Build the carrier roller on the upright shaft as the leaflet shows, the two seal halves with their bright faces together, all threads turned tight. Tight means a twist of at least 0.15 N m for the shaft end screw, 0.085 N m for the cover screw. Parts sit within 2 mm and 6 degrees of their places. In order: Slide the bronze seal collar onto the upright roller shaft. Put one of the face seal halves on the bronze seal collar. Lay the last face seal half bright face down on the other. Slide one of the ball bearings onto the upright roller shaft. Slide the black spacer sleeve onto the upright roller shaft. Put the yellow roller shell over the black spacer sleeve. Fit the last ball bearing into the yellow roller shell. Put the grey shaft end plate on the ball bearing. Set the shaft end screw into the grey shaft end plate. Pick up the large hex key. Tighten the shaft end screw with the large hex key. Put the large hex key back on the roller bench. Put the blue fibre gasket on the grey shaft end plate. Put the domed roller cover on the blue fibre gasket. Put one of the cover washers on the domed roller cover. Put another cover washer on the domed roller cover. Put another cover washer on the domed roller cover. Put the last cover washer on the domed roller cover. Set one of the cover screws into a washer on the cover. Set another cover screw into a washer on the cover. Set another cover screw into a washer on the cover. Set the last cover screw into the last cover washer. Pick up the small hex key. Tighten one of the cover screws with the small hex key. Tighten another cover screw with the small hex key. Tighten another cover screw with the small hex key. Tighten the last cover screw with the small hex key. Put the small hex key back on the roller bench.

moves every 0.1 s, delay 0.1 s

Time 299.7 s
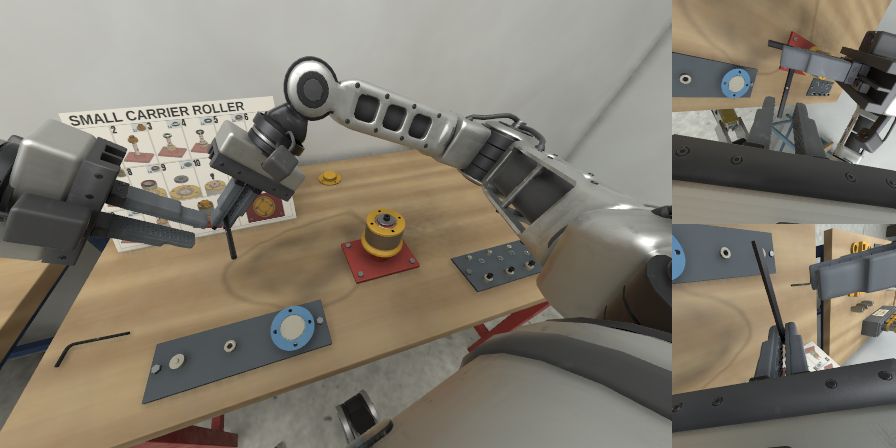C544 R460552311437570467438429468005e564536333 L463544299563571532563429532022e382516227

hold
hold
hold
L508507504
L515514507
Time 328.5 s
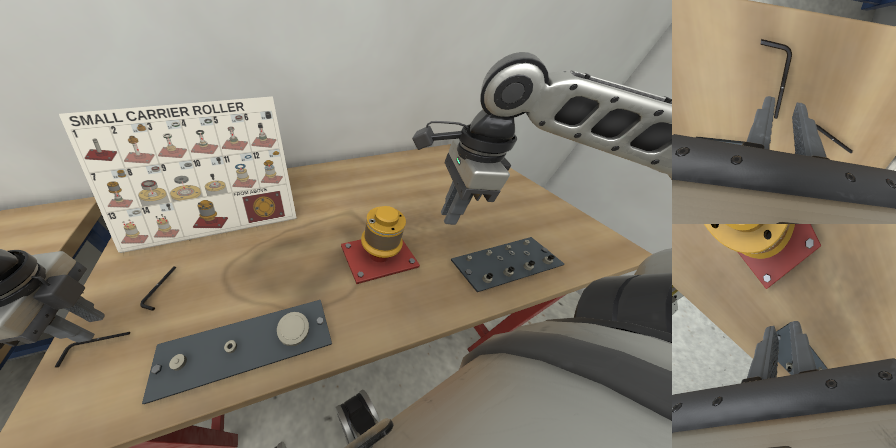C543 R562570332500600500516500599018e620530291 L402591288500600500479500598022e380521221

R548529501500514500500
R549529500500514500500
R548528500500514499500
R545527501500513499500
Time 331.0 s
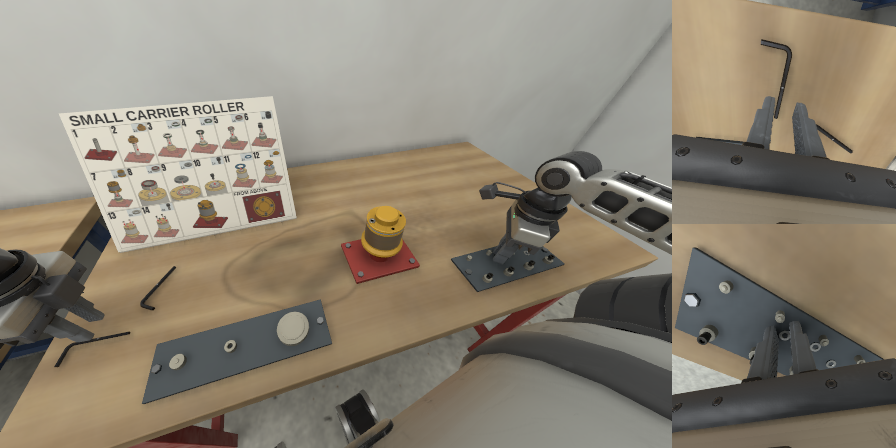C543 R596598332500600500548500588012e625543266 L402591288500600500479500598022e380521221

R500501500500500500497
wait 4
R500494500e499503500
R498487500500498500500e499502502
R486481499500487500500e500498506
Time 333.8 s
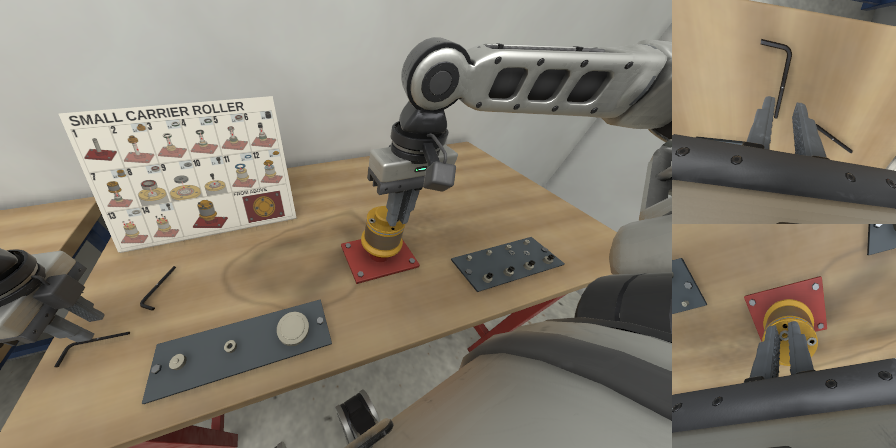C543 R530564325500600500404500472012e601511315 L402591288500600500479500598022e380521221

R500506500
R500512500
R500512500
R500509501501500501500
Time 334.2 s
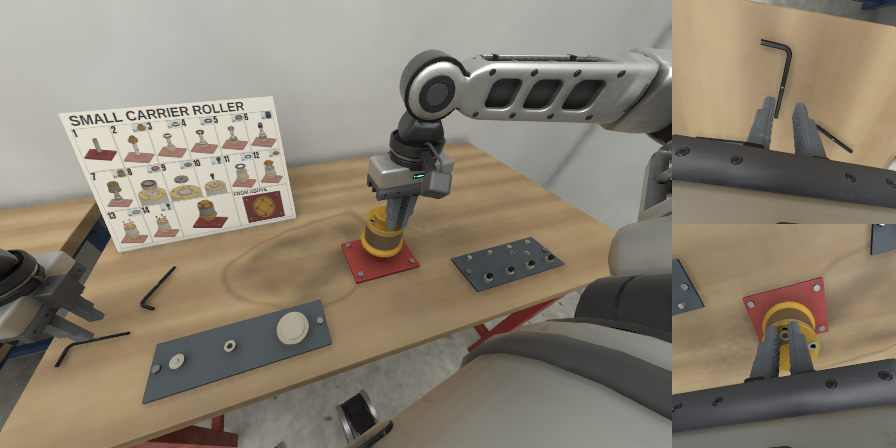C543 R530567325500600500404500473012e601513315 L402591288500600500479500598022e380521221

R500506500
R500504500
R500502500
hold
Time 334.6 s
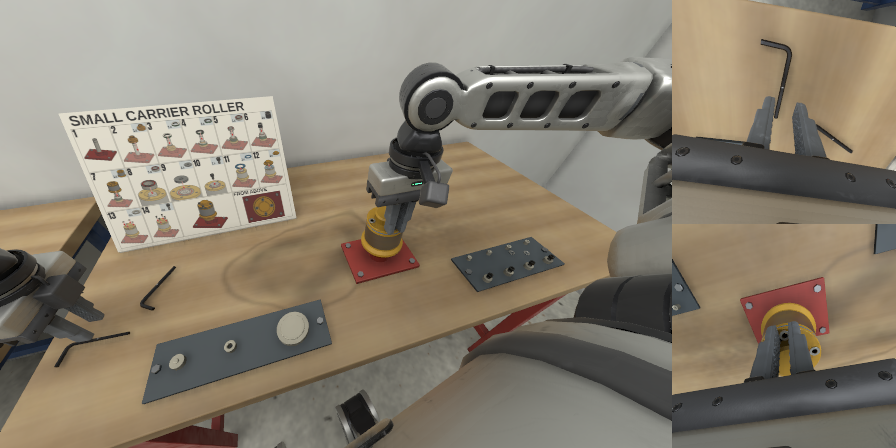C543 R530569325500600500404500472012e602513315 L402591288500600500479500598022e380521221

hold
R500500500500500500503
hold
R500495500
R500486500
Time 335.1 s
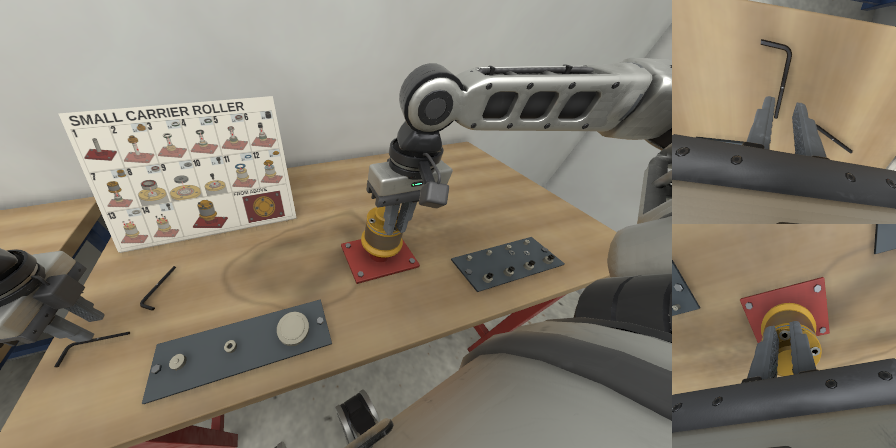C543 R530569325500600500404500473015e602513315 L402591288500600500479500598022e380521221

R508486501500505500500
R523498503500513500500
R538510504500520500500
R548515505500526500500
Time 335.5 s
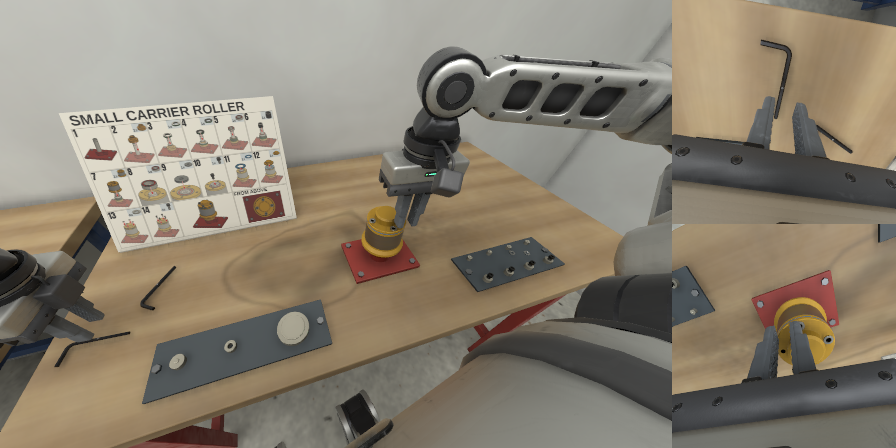C543 R539567326499600501401499489015e609518308 L402591288500600500479500598022e380521221

R553517505500529499500
R555517506500530499500
R556517506500530500503e520533453
R556518506500530500500
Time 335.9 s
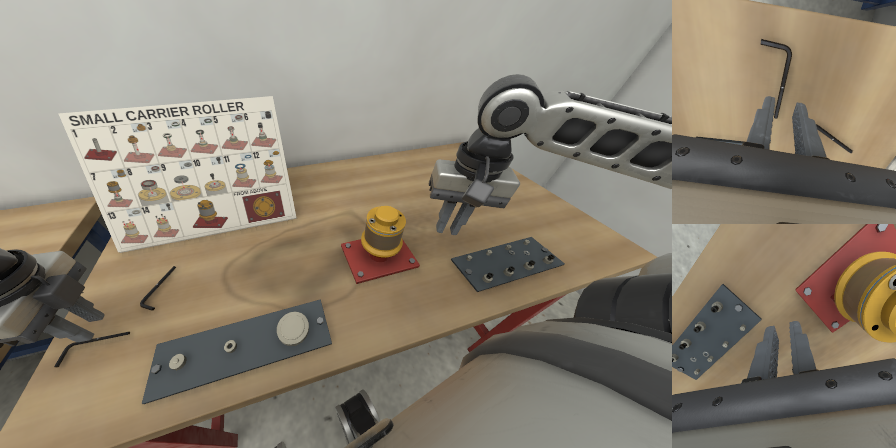C544 R562574329499600500406499533016e621532288 L402591288500600500479500598022e380521221

R555518506500530500500
R556517506500530499500
R556517507500530499500
R556517507500530499500
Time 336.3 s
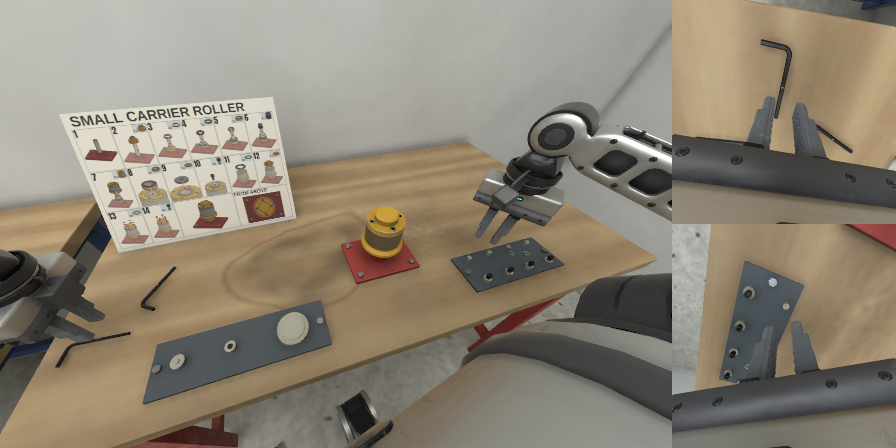C543 R586582332499600500429499571018e624540272 L402591288500600500479500598022e380521221

R555517507500530499500
R552516506500529499500e500507485
R544513505501524499500e499507491
R532510505501517499500e499505496
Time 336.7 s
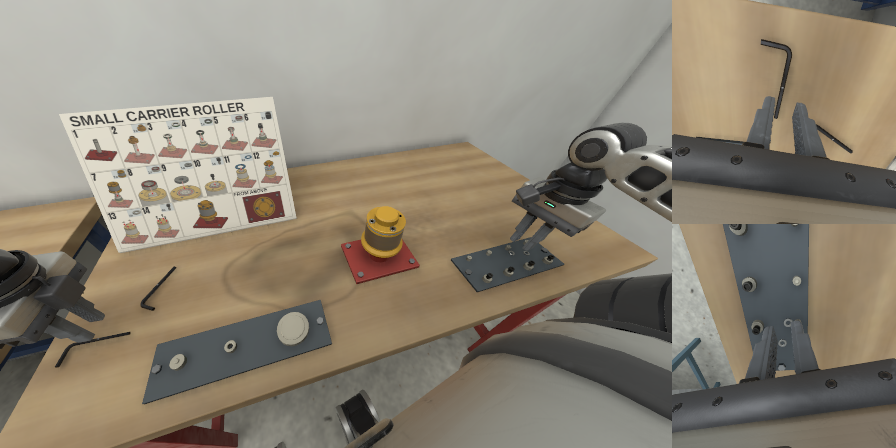C543 R608589334500600500464500593018e625543264 L402591288500600500479500598022e380521221

R519505503500510499500
R507502502
R501500501
hold
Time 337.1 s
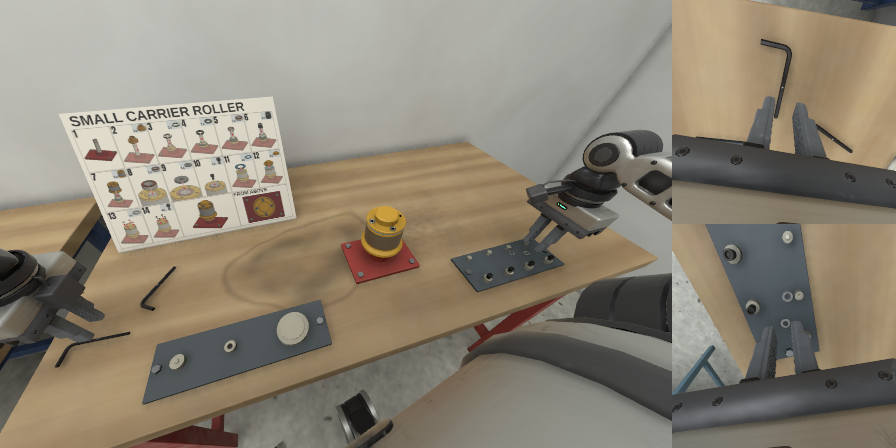C543 R613591335500600500473500596018e625543264 L402591288500600500479500598022e380521221

hold
R500508501501509500500
R500517501501516500500
R500520500500513500500
R500516500500506500500
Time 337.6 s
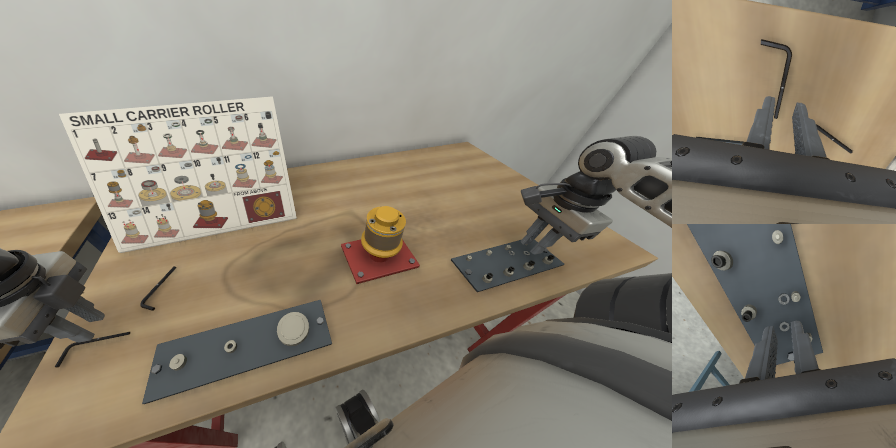C543 R613595335500600501486500599018e624544264 L402591288500600500479500598022e380521221

R500509500500502500500
R500503500500501500497
hold
R500501500500500500497
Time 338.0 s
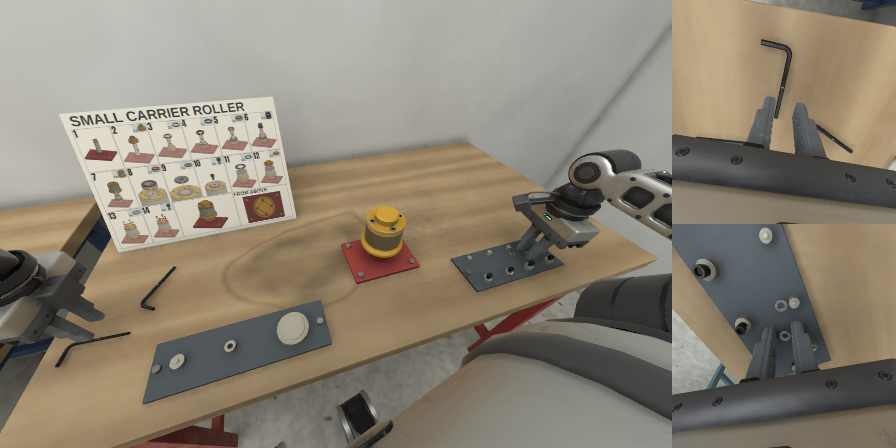C543 R613598335500600500490500600015e625544264 L402591288500600500479500598022e380521221

hold
R500501500500500500497
hold
hold
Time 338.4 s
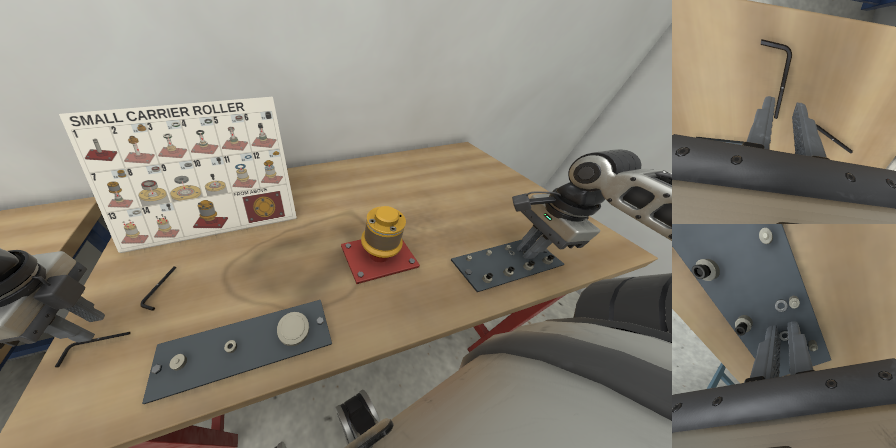C543 R613598335500600500490500600011e625544264 L402591288500600500479500598022e380521221

hold
R500494500
R498487500500501500500e500501500
R484483501500506500500e499503505
R468482502500512500500
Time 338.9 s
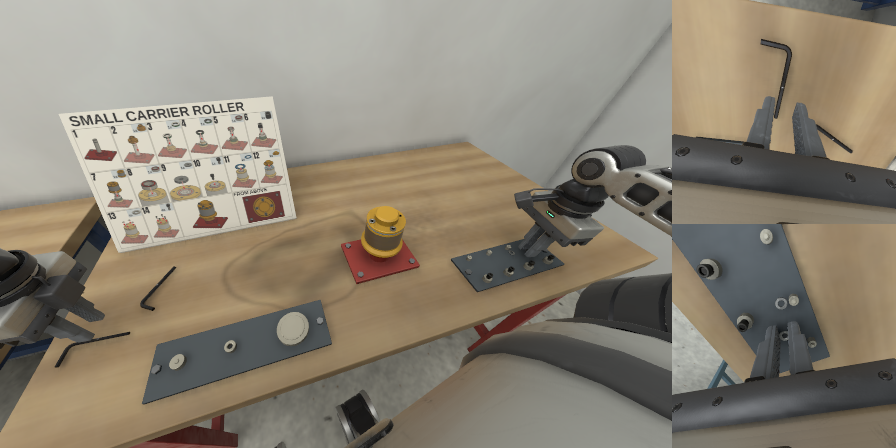C543 R612595335500600500492500600011e624544265 L402591288500600500479500598022e380521221

R454479502500518500500
R446475502500522500500
R442474502500523500500
R441474502500523501500
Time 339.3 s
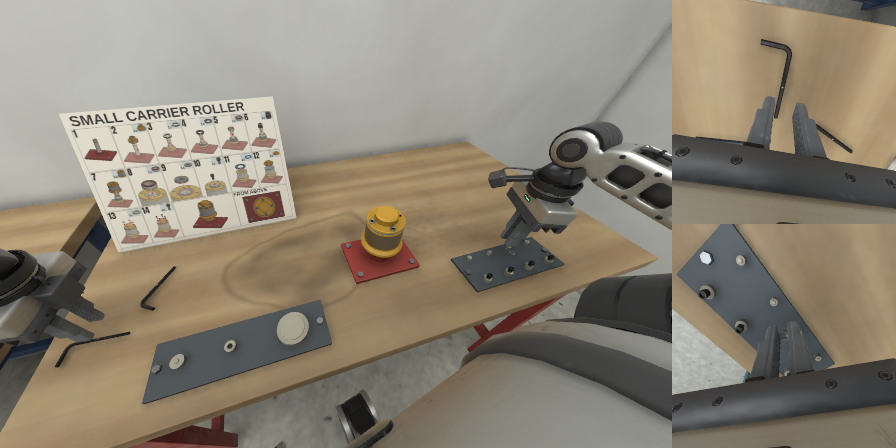C543 R592585336501600501519499598011e624540274 L402591288500600500479500598022e380521221

R441475502500523501500
R442474502500524501500
R442474503500524501500
R442474503500524501500
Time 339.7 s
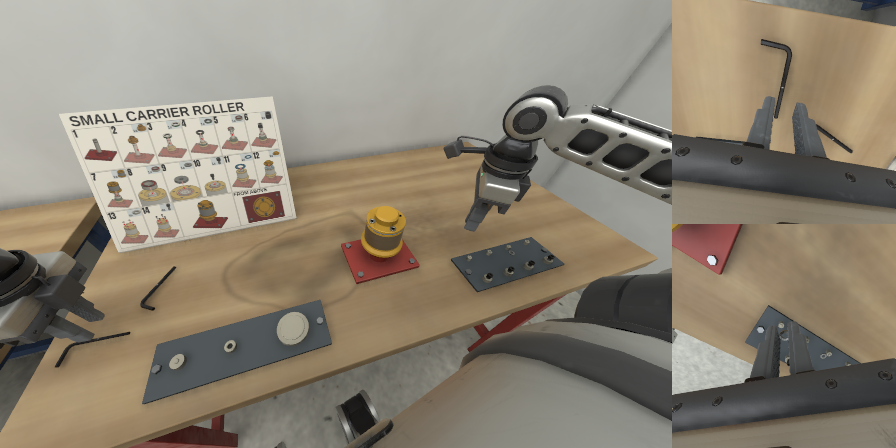C543 R567574336501600501551499586011e619529293 L402591288500600500479500598022e380521221

R441476503500524500500
R441478504499526500500
R441482507500529501500
R444488509500531501500e459470535
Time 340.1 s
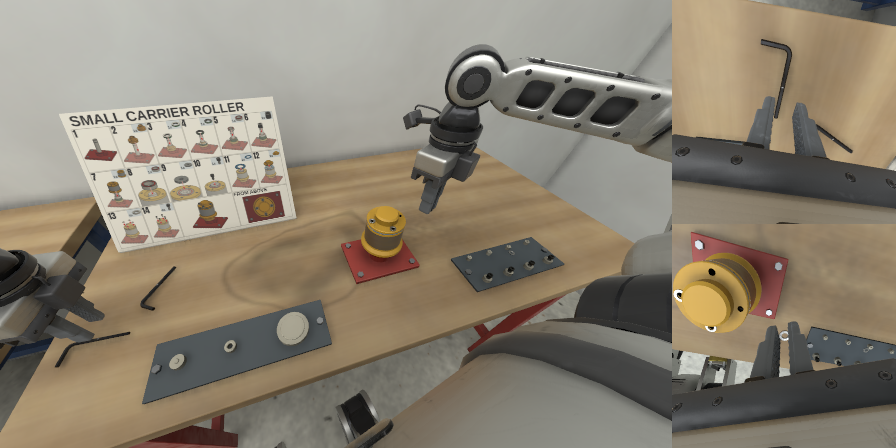C543 R541564338502600500579499561011e604515312 L402591288500600500479500598022e380521221

R458498511500528501500e465478525
R474505511500522501500
R488506508500513501500
R496502503501505501500
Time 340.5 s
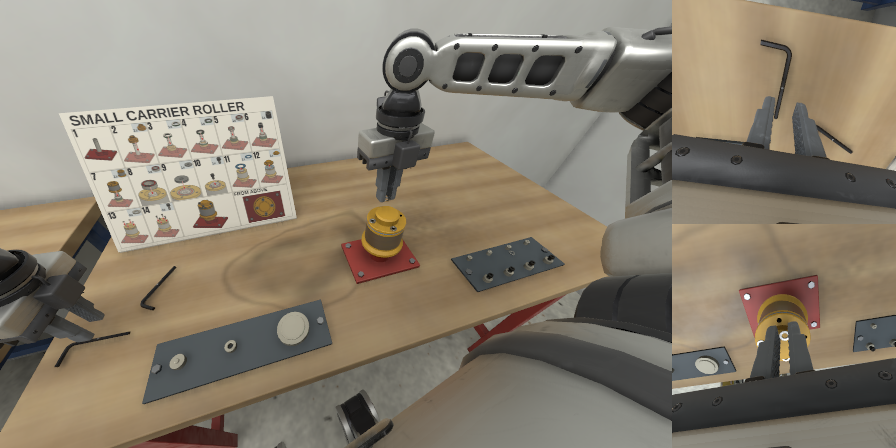C543 R526563342501600499596499529011e593508320 L402591288500600500479500598022e380521221

hold
R501500500
hold
hold
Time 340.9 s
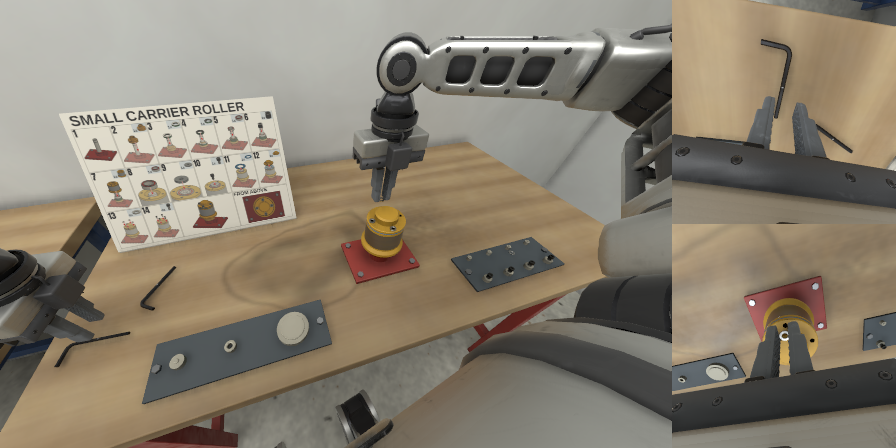C543 R525564342500600500596500527011e594509320 L402591288500600500479500598022e380521221

R500506500
R501512500
R501513500
R500509500
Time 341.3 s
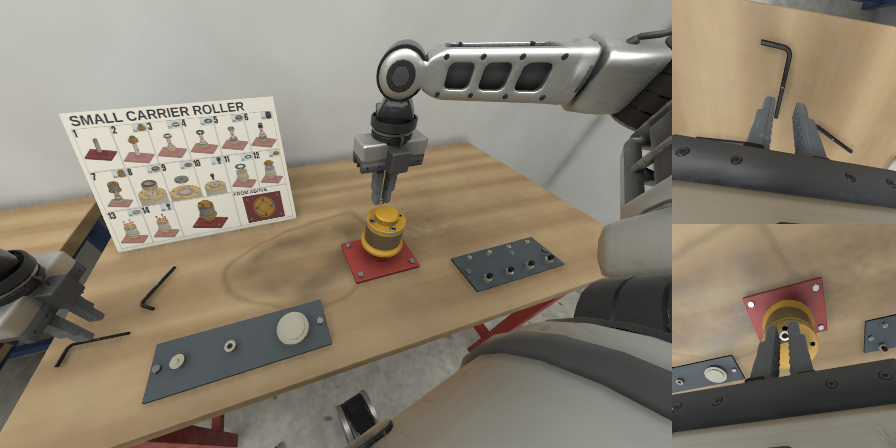C543 R525567342500600500596500527011e594510320 L402591288500600500479500598022e380521221

R500506500
R500504500
hold
hold
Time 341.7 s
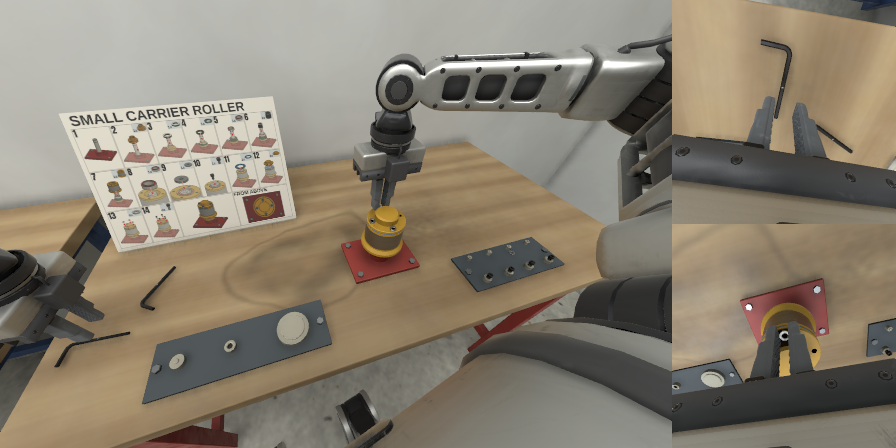C543 R525569342500600500596500527011e594511320 L402591288500600500479500598022e380521221

hold
hold
R500500500500500500504
hold
R500495500
